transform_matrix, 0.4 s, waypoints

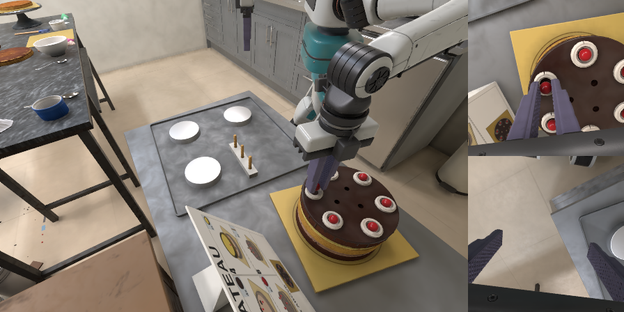R 373 -15 218, 0 0 -100, 0 100 0, 128. L 193 675 147, -1 -1 -100, -94 -34 1, 17. Base. Camera 332 985 545, 9 -70 -71, -100 -8 -5
right matrix: -1.000 0.000 0.000 0.373 0.000 1.000 0.000 -0.015 0.000 0.000 -1.000 0.218; gripper: 0.128
left matrix: 0.339 -0.941 -0.006 0.193 -0.941 -0.339 -0.009 0.675 0.006 0.008 -1.000 0.147; gripper: 0.017
base: 0.000 0.000 0.000

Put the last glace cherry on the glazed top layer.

right matrix: -1.000 0.000 0.000 0.372 0.000 1.000 0.000 -0.015 0.000 0.000 -1.000 0.218
left matrix: 0.340 -0.940 0.001 0.193 -0.940 -0.340 -0.005 0.675 0.005 0.001 -1.000 0.135; gripper: 0.032
